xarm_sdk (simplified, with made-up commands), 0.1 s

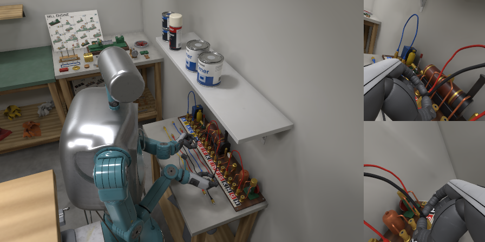R 472 -37 108, 79 47 -40, 51 -86 -1, 0, tips 18 36 106, 19 56 108, 7 45 64. L 425 187 116, 91 0 -42, 0 -100 0, 0, tips 18 -36 106, 19 -56 108, 6 -45 64. Base. Camera 207 -810 1131, 10 76 -65, 99 -11 3
right.set_servo_cartesian([472.1, -37.2, 107.8, -178.3, -66.3, 29.1])
right.set_gripper_position(0)
right.move_thumb(17.9, 35.5, 106.4)
right.move_index(18.9, 55.7, 107.7)
right.move_middle(6.5, 44.7, 63.7)
left.set_servo_cartesian([425.2, 187.3, 116.2, 180.0, -65.0, 0.1])
left.set_gripper_position(0)
left.move_thumb(18.0, -35.9, 105.6)
left.move_index(18.9, -55.6, 108.2)
left.move_middle(6.4, -44.9, 63.5)
base.move(0.0, 0.0, 0.0)

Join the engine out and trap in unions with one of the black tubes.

right.set_servo_cartesian([472.2, -37.3, 108.0, -178.4, -66.4, 29.1])
right.set_gripper_position(1)
right.move_thumb(18.1, 39.2, 104.8)
right.move_index(19.6, 51.2, 105.0)
right.move_middle(6.6, 44.7, 63.8)
left.set_servo_cartesian([424.8, 187.5, 116.6, 179.9, -65.0, 0.1])
left.move_thumb(18.6, -40.1, 104.0)
left.move_index(19.6, -51.7, 106.0)
left.move_middle(6.4, -44.9, 63.1)
base.move(1.7, -1.6, -4.5)
